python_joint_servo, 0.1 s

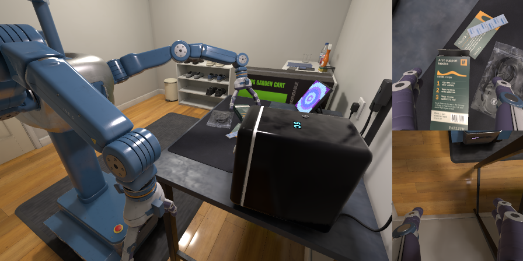R joints 124 0 65 0 -58 -90, 659 -225 44, 0 0 -100, 0 100 0, 126, tips 0 -75 146, 12 74 147, -12 74 147. L joints 116 40 34 8 -71 -8, 652 552 82, 30 -27 -92, -83 -55 -11, 126, tips 0 75 145, 12 -74 147, -12 -74 147. Torso joints 548. Camera 873 -387 464, -42 75 -50, 87 48 -1
right.servo_j([2.167, 0.000, 1.143, 0.000, -1.008, -1.571])
right.gripper.move(0.126)
right.move_thumb(0.000, -0.075, 0.146)
right.move_index(0.012, 0.074, 0.147)
right.move_middle(-0.012, 0.074, 0.147)
left.servo_j([2.021, 0.705, 0.599, 0.141, -1.241, -0.145])
left.gripper.move(0.126)
left.move_thumb(0.000, 0.075, 0.145)
left.move_index(0.012, -0.074, 0.147)
left.move_middle(-0.012, -0.074, 0.147)
torso.move(0.548)

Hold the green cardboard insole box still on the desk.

right.servo_j([2.166, 0.000, 1.143, 0.000, -1.007, -1.571])
left.servo_j([2.018, 0.707, 0.615, 0.143, -1.210, -0.125])
